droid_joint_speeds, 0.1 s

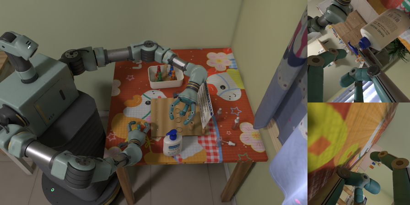R joints 88 0 -130 82 -146 -36 -118, 386 213 22, -36 84 -40, -14 38 92, 48, tips 0 29 103, 30 17 147, -30 17 147. L joints 87 48 -91 59 -51 91 64, 597 234 190, 3 -91 -40, -1 40 -91, 49, tips 0 -26 109, 31 -18 146, -31 -18 146. Torso joints 252. Base. Camera 828 -375 1102, -32 55 -77, 88 48 -3

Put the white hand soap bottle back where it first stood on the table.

[0.00, 0.00, 0.00, 0.00, 0.00, 0.00, 0.00, 0.66, 0.000, 0.000, 0.000, 0.000, 0.000, 0.000, 0.000, 0.000, 0.000, -0.04, 0.00, 0.01, 0.05, 0.02, -0.08, 0.03, 0.65, 0.000, -0.010, -0.021, 0.000, 0.000, 0.000, 0.000, 0.000, 0.000, 0.000, 0.000, 0.000, 0.00]
